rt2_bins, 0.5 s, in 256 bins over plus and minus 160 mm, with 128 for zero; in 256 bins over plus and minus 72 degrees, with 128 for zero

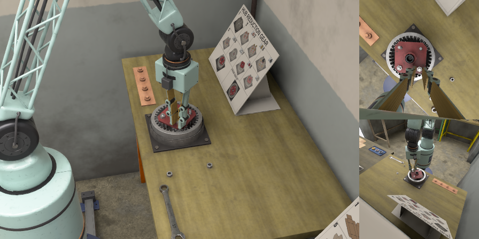R 149 -519 897, 0 0 -100, -76 -65 0, 23. Camera -1043 -289 1938, 74 -15 -65, -21 -98 -1

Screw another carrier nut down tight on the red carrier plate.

0 126 124 128 128 128 204 222
